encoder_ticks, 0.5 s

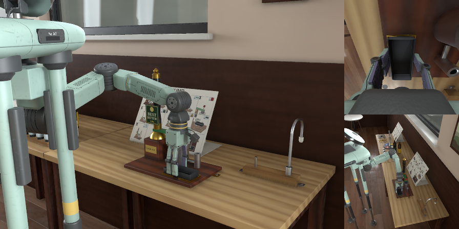R joints 11 105 97 112 77 79 -3, 404 -418 43, -1 2 -100, 88 -48 -2, 57. Torso joints 607. Base. Camera -782 -620 522, 96 18 -23, 18 -98 -2
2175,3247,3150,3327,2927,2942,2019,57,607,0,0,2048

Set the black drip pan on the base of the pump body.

2175,3247,3150,3327,2927,2942,2019,74,607,0,0,2048
